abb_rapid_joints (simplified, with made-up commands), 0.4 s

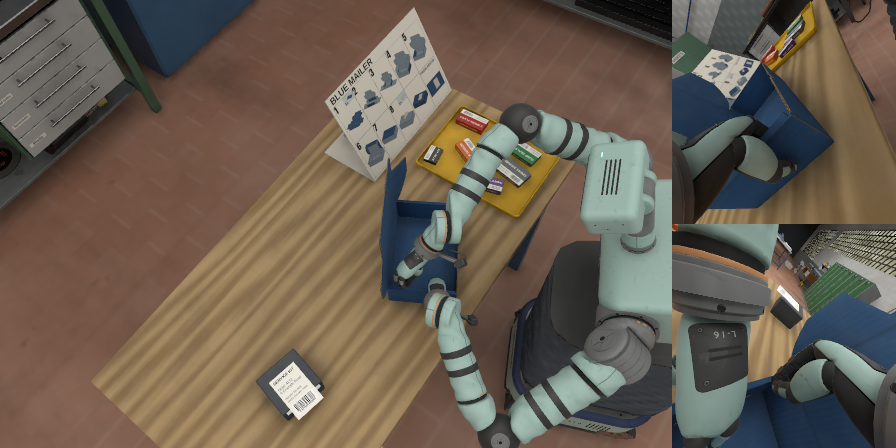R joints 139 29 -112 84 103 -36 60, 593 126 96, 6 6 -100, 74 66 8, 0, tips 13 37 103, 18 45 106, 4 39 105. L joints 61 55 -25 115 110 -93 8, 520 130 34, 11 0 -99, -22 97 -2, 4, tips 12 -33 104, 17 -48 105, 4 -50 105. Torso joints 107. Base. Camera 497 679 1423, 20 -45 -87, -96 -25 -10
T_ROB_R: MoveAbsJ [139.1,28.6,-111.6,84.2,103.5,-36.0,59.6], v10, fine, tool0;
T_ROB_R: g_MoveTo 0.0;
T_ROB_R: Set_thumb [13.4,36.9,103.1];
T_ROB_R: Set_index [17.6,44.8,105.6];
T_ROB_R: Set_middle [4.0,39.4,104.6];
T_ROB_L: MoveAbsJ [61.2,55.3,-25.3,115.2,109.7,-92.6,7.7], v10, fine, tool0;
T_ROB_L: g_MoveTo 3.7;
T_ROB_L: Set_thumb [12.3,-32.9,103.7];
T_ROB_L: Set_index [16.7,-48.0,105.2];
T_ROB_L: Set_middle [4.2,-50.3,104.6];
Set_torso [106.8];
Set_base [0.0,0.0,0.0];

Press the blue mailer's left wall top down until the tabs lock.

T_ROB_R: MoveAbsJ [138.0,27.7,-112.4,84.0,101.5,-34.9,60.6], v30, fine, tool0;
T_ROB_R: g_MoveTo 0.5;
T_ROB_R: Set_thumb [12.7,37.8,103.0];
T_ROB_R: Set_index [17.6,41.3,104.0];
T_ROB_R: Set_middle [4.0,40.2,104.9];
T_ROB_L: MoveAbsJ [61.5,55.3,-25.3,114.9,110.0,-92.7,7.7], v10, fine, tool0;
T_ROB_L: g_MoveTo 0.0;
T_ROB_L: Set_thumb [16.6,-58.6,90.0];
T_ROB_L: Set_index [16.6,-28.8,95.9];
T_ROB_L: Set_middle [4.3,-42.6,101.3];
